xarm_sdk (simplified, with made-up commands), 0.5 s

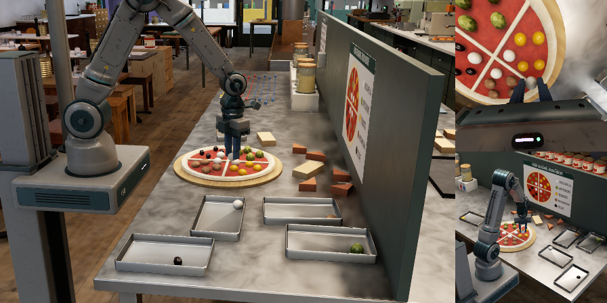R 466 115 86, 0 0 -100, 71 -71 0, 26. Base. Camera 607 -1195 564, -11 94 -34, 99 12 0
arm.set_servo_cartesian([465.9, 114.6, 85.5, 179.8, 0.0, 45.0])
arm.set_gripper_position(200)
base.move(0.0, 0.0, 0.0)

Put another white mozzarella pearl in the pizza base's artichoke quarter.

arm.set_servo_cartesian([469.5, 232.5, 69.1, 179.8, 0.0, 44.5])
arm.set_gripper_position(177)
base.move(-0.1, 0.0, 0.0)
